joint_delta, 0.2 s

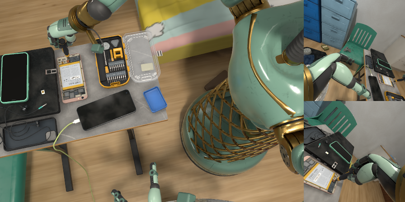R joints 139 9 3 88 -75 -15 74, 542 -237 119, 15 -8 -99, 96 -23 16, 4, tips 12 31 104, 20 48 104, 5 47 105. L joints 170 22 -14 120 -109 30 150, 426 166 212, 19 -87 -45, -88 -35 32, 81, tips 13 10 103, 18 -89 104, 3 -89 105. Torso joints 419. Camera 398 200 853, -7 -29 -95, -97 22 0

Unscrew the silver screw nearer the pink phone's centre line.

R450397496404636308635496t503516494i498489495m500494497 L500500500500500501500500
